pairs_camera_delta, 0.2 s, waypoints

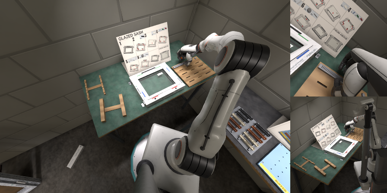R 319 -296 912, 0 48 88, -49 -76 42, 19, tips 24 37 155, 24 93 157, 9 61 105, -14 57 94, -30 56 84. Base. Camera 698, 0 -48 -87

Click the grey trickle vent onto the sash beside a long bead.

position x=+0 y=+10 z=+16 grip=-4 thumb thumb_x=+0 thumb_y=+2 thumb_z=+0 index index_x=+0 index_y=-1 index_z=+0 middle middle_x=+0 middle_y=+1 middle_z=+0 ring ring_x=+1 ring_y=+0 ring_z=+0 little little_x=+0 little_y=+0 little_z=+1 | base forward=+0 left=+0 turn_left=+0.0
